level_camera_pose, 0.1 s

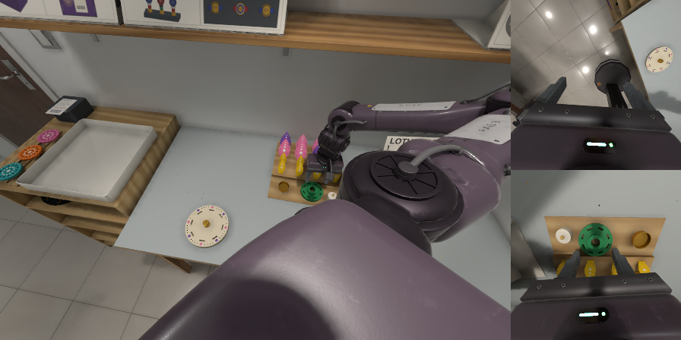R 231 617 411, 0 100 1, -100 0 10, 60. L -462 295 -7, 0 100 0, 71 0 71, 110. Base. Head -45 54. Camera 717, 0 81 59, 100 0 0
R558654353500600501400500510060 L384574248500600500571500571110 B500500500 E500500

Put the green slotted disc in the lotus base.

R558655353500600500400500508060
